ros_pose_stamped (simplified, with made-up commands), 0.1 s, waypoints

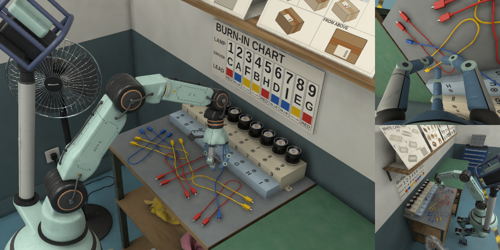R 477 -153 106, -20 -29 -94, 84 44 -32, 19, tips 0 -18 147, 16 9 147, -15 9 146. Base. Camera -354 -1086 1161, 49 65 -57, 80 -60 0
pose: {position: {x: 0.4770, y: -0.1529, z: 0.1061}, orientation: {x: -0.497, y: -0.849, z: 0.179, w: 0.013}}
gripper: {position: 0.0195}
thumb: {thumb_x: 0.0000, thumb_y: -0.0178, thumb_z: 0.1466}
index: {index_x: 0.0155, index_y: 0.0090, index_z: 0.1467}
middle: {middle_x: -0.0151, middle_y: 0.0089, middle_z: 0.1463}
base: {forward: 0.0000, left: 0.0000, turn_left: 0.000}

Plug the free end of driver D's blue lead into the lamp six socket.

pose: {position: {x: 0.4445, y: -0.2074, z: 0.0851}, orientation: {x: -0.390, y: -0.879, z: 0.265, w: 0.063}}
gripper: {position: 0.0191}
thumb: {thumb_x: 0.0000, thumb_y: -0.0178, thumb_z: 0.1469}
index: {index_x: 0.0147, index_y: 0.0084, index_z: 0.1458}
middle: {middle_x: -0.0153, middle_y: 0.0091, middle_z: 0.1465}
base: {forward: -0.0006, left: -0.0001, turn_left: 0.000}
